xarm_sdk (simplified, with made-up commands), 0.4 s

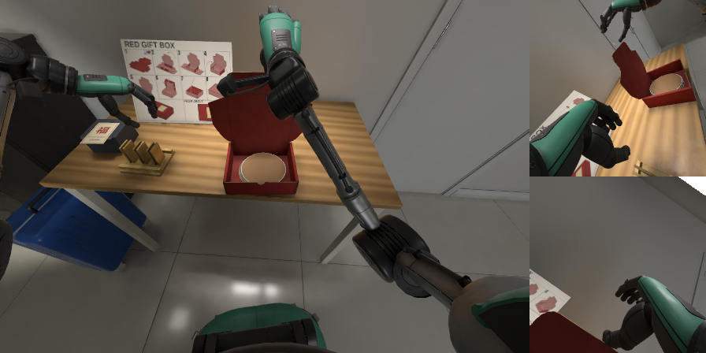R 649 -77 1104, 88 -2 -47, 47 1 88, 63, tips 15 8 124, 21 86 125, 4 85 125, -12 86 121, -28 88 109. L 632 258 952, 12 -24 -96, -45 85 -27, 37, tips 15 -21 125, 21 -72 125, 4 -73 125, -13 -73 122, -27 -75 109. Base. Camera 158 -10 1246, 63 -9 -77, -12 -99 2
right.set_servo_cartesian([649.2, -76.7, 1104.4, 118.3, 0.8, 89.3])
right.set_gripper_position(553)
right.move_thumb(14.9, 7.9, 124.2)
right.move_index(20.8, 85.7, 125.0)
right.move_middle(4.3, 85.1, 125.3)
right.move_ring(-12.3, 85.9, 121.4)
right.move_little(-27.8, 88.0, 109.1)
left.set_servo_cartesian([632.5, 258.0, 952.0, -164.2, -0.3, -152.5])
left.set_gripper_position(327)
left.move_thumb(15.4, -20.5, 124.7)
left.move_index(20.8, -72.5, 125.5)
left.move_middle(3.8, -72.5, 125.2)
left.move_ring(-12.5, -73.2, 121.8)
left.move_little(-27.1, -74.8, 109.5)
base.move(0.0, 0.0, 0.0)

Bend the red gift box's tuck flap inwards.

right.set_servo_cartesian([655.9, -61.2, 1114.5, 114.5, 0.2, 88.4])
right.set_gripper_position(554)
right.move_index(20.8, 85.8, 125.0)
right.move_middle(4.4, 85.3, 125.3)
right.move_ring(-12.2, 86.0, 121.4)
right.move_little(-27.2, 87.3, 109.1)
left.set_servo_cartesian([632.9, 226.5, 972.1, -163.5, -11.8, -139.2])
left.move_thumb(15.1, -20.6, 124.6)
left.move_middle(3.6, -73.2, 125.6)
left.move_little(-27.2, -74.9, 109.5)
base.move(0.0, -0.1, 0.0)
